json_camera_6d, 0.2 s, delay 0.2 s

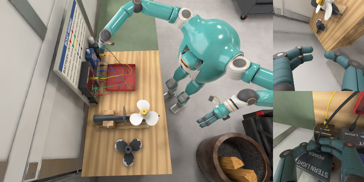R -284 -342 1144, -38 4 93, 3 100 -3, 7, tips 0 -13 130, 12 9 130, -12 13 132. L 309 159 725, -70 57 44, 50 -6 86, 26, tips 0 23 129, 12 -21 130, -12 -21 131. Base. Camera 1063, -1 -40 -92
{"right": {"position": [-0.284, -0.342, 1.144], "rotation": [0.926, -0.021, 0.377, 0.033, 0.999, -0.026], "gripper": 0.007, "thumb": [0.000, -0.013, 0.130], "index": [0.012, 0.009, 0.130], "middle": [-0.012, 0.013, 0.132]}, "left": {"position": [0.309, 0.159, 0.725], "rotation": [-0.516, -0.821, 0.245, 0.499, -0.055, 0.865], "gripper": 0.026, "thumb": [0.000, 0.023, 0.129], "index": [0.012, -0.021, 0.130], "middle": [-0.012, -0.021, 0.131]}, "base": [0.000, 0.000, 0.000]}

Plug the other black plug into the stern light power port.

{"right": {"position": [-0.289, -0.342, 1.143], "rotation": [0.925, -0.019, 0.379, 0.033, 0.999, -0.030], "gripper": 0.015, "thumb": [0.000, -0.021, 0.130], "index": [0.012, 0.020, 0.130], "middle": [-0.012, 0.020, 0.130]}, "left": {"position": [0.307, 0.159, 0.725], "rotation": [-0.516, -0.821, 0.246, 0.500, -0.056, 0.864], "gripper": 0.026, "thumb": [0.000, 0.023, 0.129], "index": [0.012, -0.021, 0.130], "middle": [-0.012, -0.021, 0.131]}, "base": [0.000, 0.000, 0.000]}
